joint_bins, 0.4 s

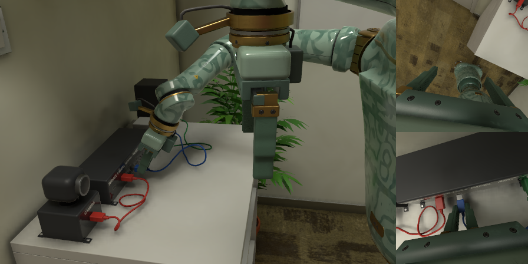R joints 109 33 -110 89 -134 75 -125, 659 -197 839, 44 -8 -89, -20 -98 0, 15. L joints 147 45 -104 111 163 -118 103, 434 199 1089, 0 0 -100, 0 -100 0, 110. Torso joints 216. Base. Camera 488 591 1280, 4 -91 -41, -100 -2 -4

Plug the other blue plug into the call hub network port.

126 125 129 118 132 124 122 0 128 128 128 128 128 128 128 255 128 128 128 128
